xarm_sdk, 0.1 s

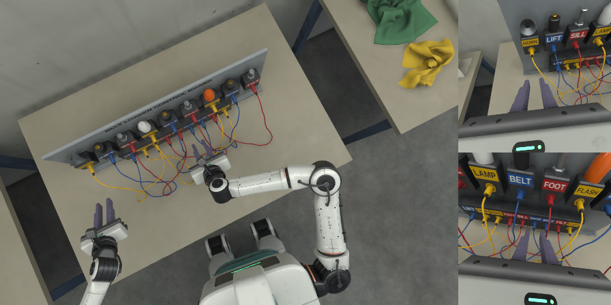R 582 17 173, 70 10 -71, 13 -99 0, 26. L 488 381 239, 70 9 -70, 13 -99 0, 26. Base. Camera 398 -32 1284, 11 -4 -99, -34 -94 0
right.set_servo_cartesian([581.7, 16.6, 172.6, -179.8, -45.0, 7.5])
right.set_gripper_position(176)
left.set_servo_cartesian([487.6, 381.1, 239.3, 179.9, -45.2, 7.5])
left.set_gripper_position(176)
base.move(0.0, 0.0, 0.0)

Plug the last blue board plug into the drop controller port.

right.set_servo_cartesian([551.9, 13.5, 207.6, -180.0, -44.7, 7.5])
left.set_servo_cartesian([487.5, 381.0, 239.3, 179.9, -45.2, 7.5])
base.move(-0.1, 0.0, 0.0)
